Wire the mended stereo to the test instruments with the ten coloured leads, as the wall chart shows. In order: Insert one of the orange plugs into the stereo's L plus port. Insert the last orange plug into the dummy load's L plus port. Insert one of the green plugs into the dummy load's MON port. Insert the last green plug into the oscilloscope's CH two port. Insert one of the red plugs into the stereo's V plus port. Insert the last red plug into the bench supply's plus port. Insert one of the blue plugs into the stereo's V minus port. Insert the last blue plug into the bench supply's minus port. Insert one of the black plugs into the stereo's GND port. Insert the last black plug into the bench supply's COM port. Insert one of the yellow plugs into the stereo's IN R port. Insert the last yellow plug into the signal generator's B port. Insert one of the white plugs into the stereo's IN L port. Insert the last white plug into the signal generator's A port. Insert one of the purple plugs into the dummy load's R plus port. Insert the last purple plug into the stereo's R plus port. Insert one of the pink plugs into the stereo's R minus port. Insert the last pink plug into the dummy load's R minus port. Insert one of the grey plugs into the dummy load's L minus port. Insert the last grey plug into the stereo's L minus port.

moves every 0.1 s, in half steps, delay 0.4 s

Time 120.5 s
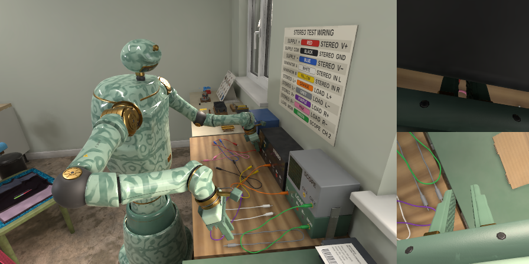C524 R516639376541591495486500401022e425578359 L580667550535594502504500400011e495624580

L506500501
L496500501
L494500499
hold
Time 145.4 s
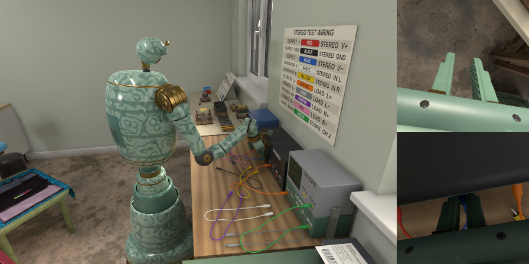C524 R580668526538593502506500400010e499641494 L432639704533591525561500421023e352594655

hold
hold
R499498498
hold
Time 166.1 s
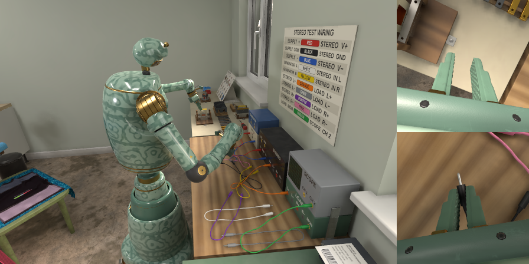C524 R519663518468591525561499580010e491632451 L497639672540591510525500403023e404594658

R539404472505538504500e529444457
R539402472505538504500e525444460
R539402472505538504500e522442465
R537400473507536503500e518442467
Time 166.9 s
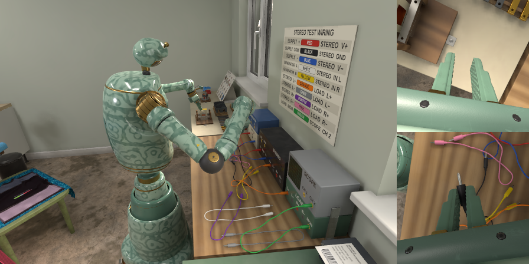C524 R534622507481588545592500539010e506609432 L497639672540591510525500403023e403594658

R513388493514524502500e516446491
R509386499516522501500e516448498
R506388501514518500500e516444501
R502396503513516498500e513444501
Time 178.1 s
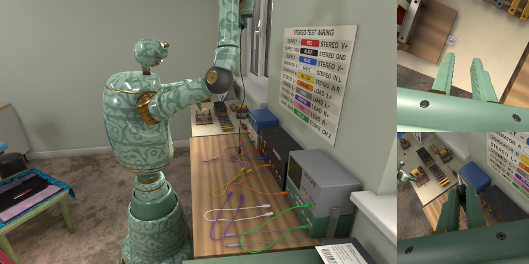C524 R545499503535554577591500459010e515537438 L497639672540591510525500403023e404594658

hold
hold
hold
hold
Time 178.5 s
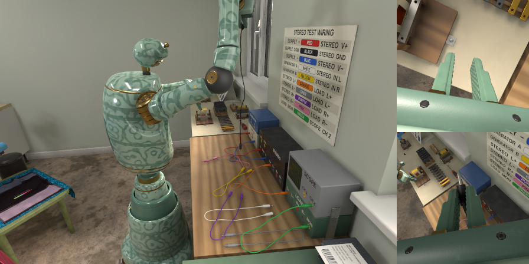C524 R545499503535554577591500459010e515537438 L497639672540591510525500403023e404594658

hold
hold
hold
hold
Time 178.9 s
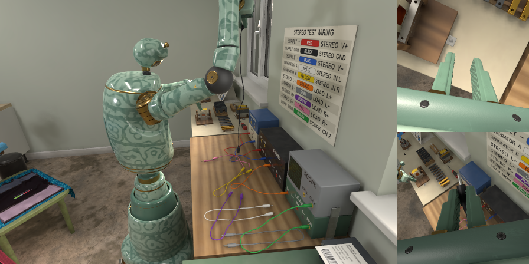C524 R545499503535554577591500459010e515537438 L497639672540591510525500403023e404594658

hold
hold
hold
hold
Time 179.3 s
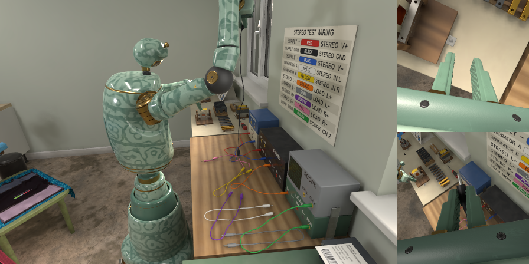C524 R545499503535554577591500459010e515537438 L497639672540591510525500403023e404594658

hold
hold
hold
R500498517
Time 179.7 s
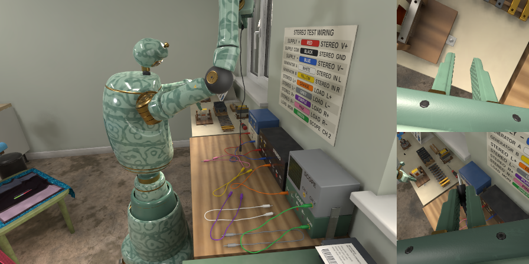C524 R545499503535554577591500459010e515537438 L497639672540591510525500403023e404594658

R500498534502500499500
R501500549503500498500
R500500554
R499500557504500499500e517504542
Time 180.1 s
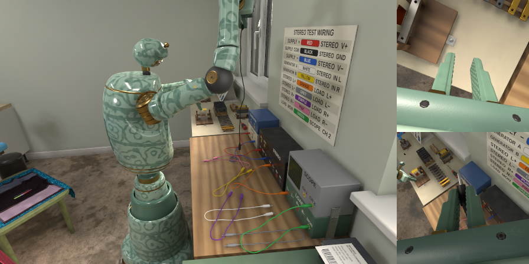C524 R545499503535554577591500459010e515537438 L497639672540591510525500403023e404594658

R499500560506500498500e517506542
R501500566505500497500e515506541
R500500576505500497500e513500550
R500500589505500497500e513504560
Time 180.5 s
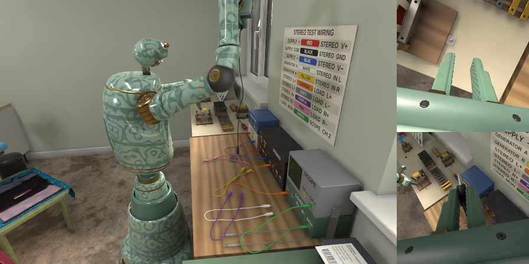C524 R546499513535553577591500459010e517537444 L497639672540591510525500403023e403594658

R501500600508500497500
R501500608508500497500
R502502609508500497500
R502502609507500495500
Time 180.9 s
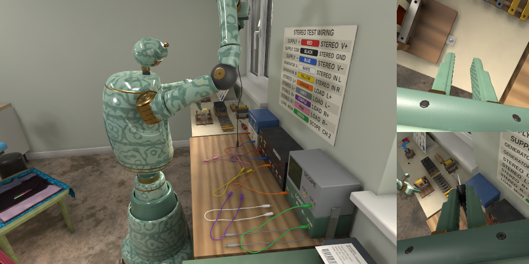C524 R546499530536549580591500459010e521538457 L497639672540591510525500403023e404594658

R501504608507500495500
R500512606509502496500
R500524603509502496500
R503532596508500497500
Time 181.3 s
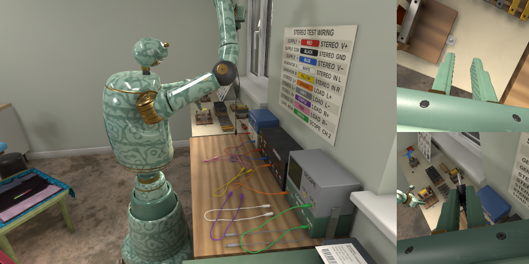C524 R546500550536545582591500459010e522538469 L497639672540591510525500403023e404594658

R501540590506500498500
R497546586505502497500
R494550578502504499500e494530551
R488558558497506502500e494528539
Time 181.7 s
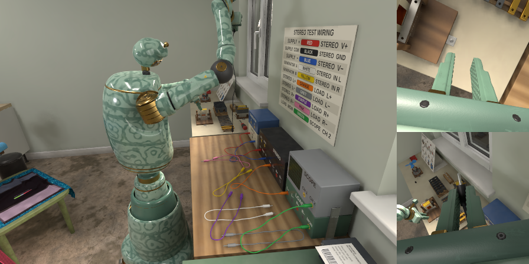C524 R547503573538540584591500459010e521540485 L497639672540591510525500403023e404594658

R484568539492508503500e499528526
R480576527491510504500
R478584521489512505500
R477590516487512507500
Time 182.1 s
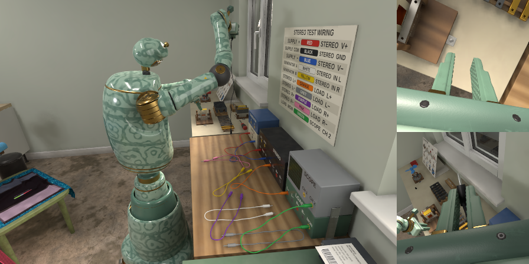C524 R546512592539537584591500458010e519545497 L497639672540591510525500403023e404594658

R473594510486512508500
R469598498484514512500
R464600484480518514500
R461602474477520516500
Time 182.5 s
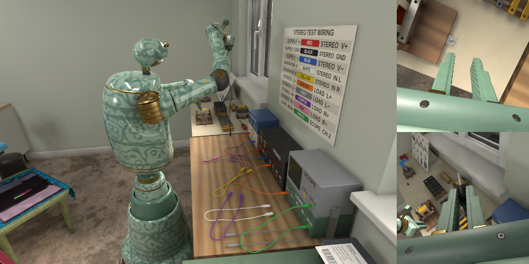C524 R542529599544543579587500451010e520552501 L497639672540591510525500403023e403594658

R458602466476520517500
R459602463477520519500
R462602461478522521500
R471602457480522520500
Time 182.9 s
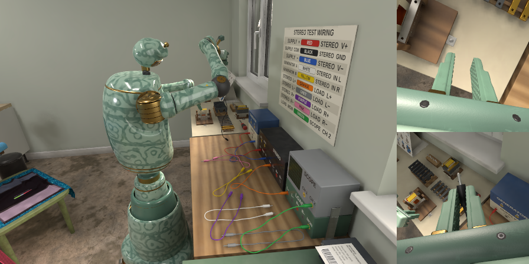C524 R536550599549555568581500442010e521558501 L497639672540591510525500403023e403594658

R479600454482522520500
R488598452484522519500
R496594454487522517500
R505590452489522515500e509534479
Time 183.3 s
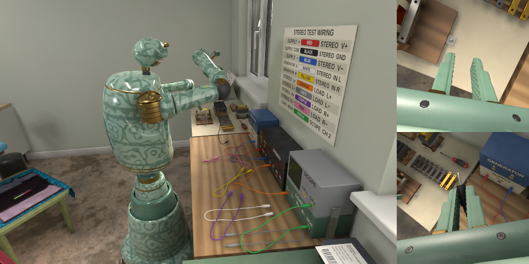C524 R528572592550571550571500430010e521561501 L497639672540591510525500403023e403594658

R509588451490522514500e508540477
R518588450491522511500
R524588448494522509500
R533586447496522508500
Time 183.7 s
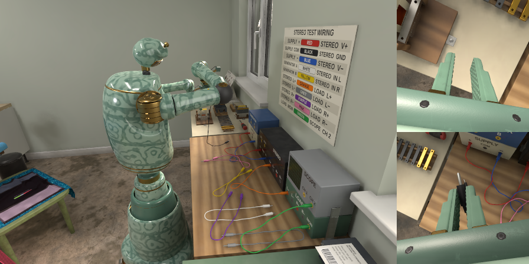C524 R525593582547581534559500419010e523566497 L497639672540591510525500403023e403594658

R542582445496520508500
R549580445497520507500
R554578444498520504500
R556576445500520503500
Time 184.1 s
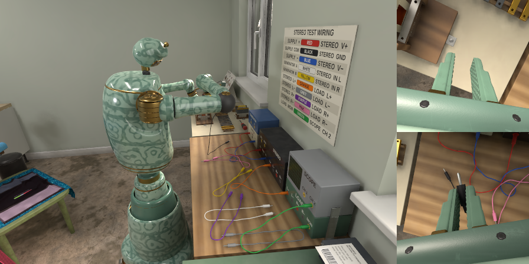C524 R530615570544588521543500410010e525577488 L497639672540591510525500403023e403594658

R559574445500520503500
R562574449498518501500
R563574455500516500500
R559568462500514500500
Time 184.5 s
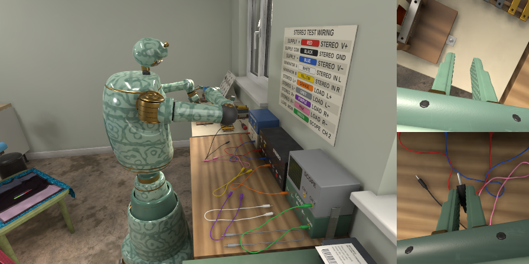C524 R539631560542590513530500405010e526585481 L497639672540591510525500403023e403594658

R554560469500512500500
R543548474500510500500
R534540476500508500500
R528534477501508502500
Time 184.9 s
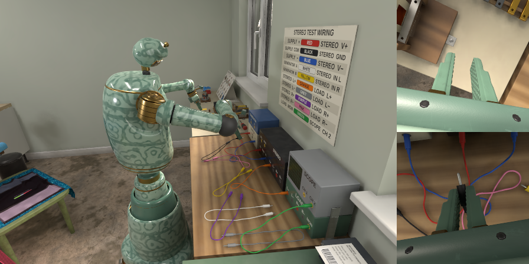C524 R553647549542591507517500401010e524594473 L497639672540591510525500403023e403594658

R529534479501508502500
R534534486
R533532491500504497500
R519520496
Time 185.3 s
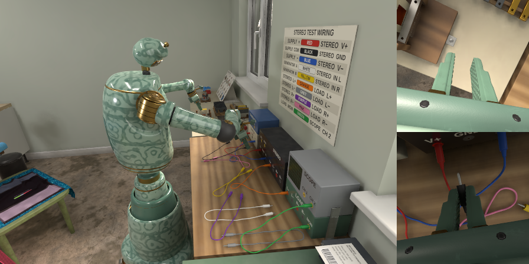C524 R563659543541591503509499400010e522599471 L497639672540591510525500403023e403594658

R506506498500500500500
hold
hold
R507496500
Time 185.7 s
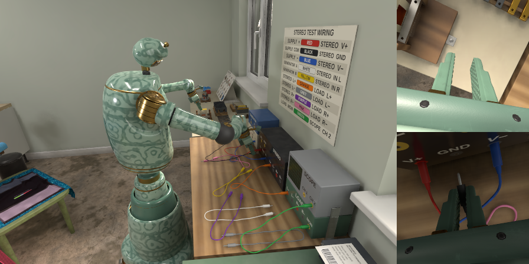C524 R570667540541591502504500400010e521602473 L497639672540591510525500403023e403594658

R517496500500502500500
R520496500
R518498502
R520498500
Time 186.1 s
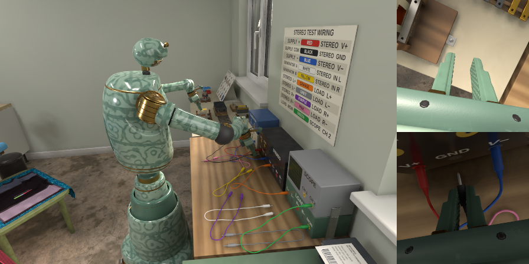C524 R571668540541591502504500400010e520602473 L497639672540591510525500403023e403594658

R524498500
R532498499
R536496502500500497500
R526496501
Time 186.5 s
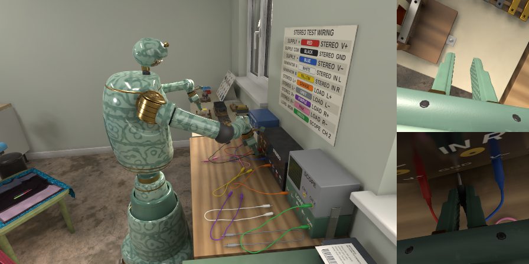C524 R575667540540591501503500400010e521601475 L497639672540591510525500403023e403594658

R523496501
R517496500
hold
R514496500
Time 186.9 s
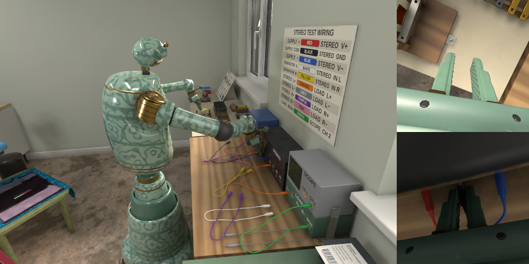C524 R579668540539592501504499400011e520601479 L497639672540591510525500403023e403594658

R507496500
R497496500
R494496499
hold
hold
